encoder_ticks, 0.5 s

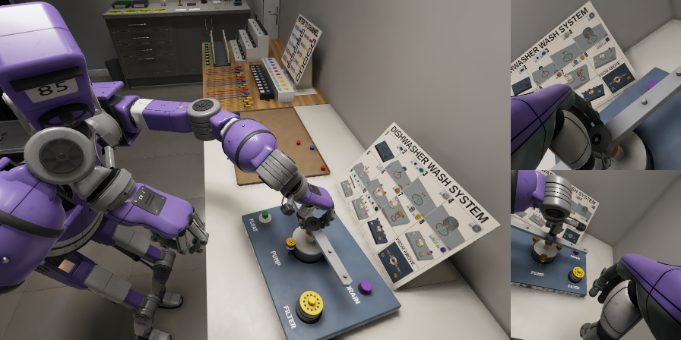R joints 152 69 -83 125 92 -94 56, 421 -239 332, 0 0 -100, 100 0 0, 39, tips 15 20 125, 24 74 126, 6 74 126, -10 40 66. L joints 123 -3 -92 48 60 -78 72, 688 -42 160, 0 0 -100, -95 -30 0, 34, tips 15 -20 124, 24 -70 125, 6 -69 125, -10 -44 56. Torso joints 407. Base. Camera 583 -484 730, -8 74 -66, 99 10 -1
3780,2838,1104,3473,3091,976,2681,39,15,20,125,24,74,126,6,74,126,-10,40,66,3449,2009,996,2590,2736,1156,2864,34,15,-20,124,24,-70,125,6,-69,125,-10,-44,56,407,0,0,2048

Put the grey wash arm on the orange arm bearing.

3780,2838,1104,3473,3091,976,2681,40,15,20,125,24,74,126,6,74,126,-10,40,66,3436,2012,993,2596,2725,1163,2874,19,17,-42,119,23,-58,123,6,-59,121,-10,-44,56,407,0,0,2048
